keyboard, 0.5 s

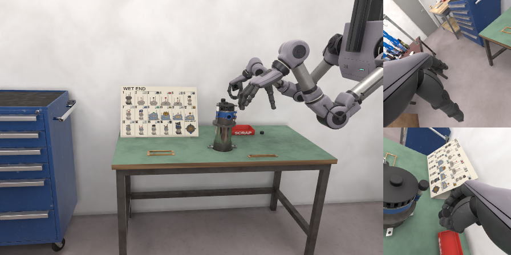R 276 360 1796, 0 100 1, -90 0 43, 18, tips 14 30 124, 22 63 125, 5 62 125, -12 43 56, -28 40 50. L 245 240 1047, 0 100 0, 100 0 6, 96, tips 15 12 123, 26 -105 124, 5 -106 125, -16 -106 122, -40 -102 103. Base. Camera 653, 1 30 95, 100 -4 0

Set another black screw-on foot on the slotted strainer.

R> a65 r32 s91 q20 x15
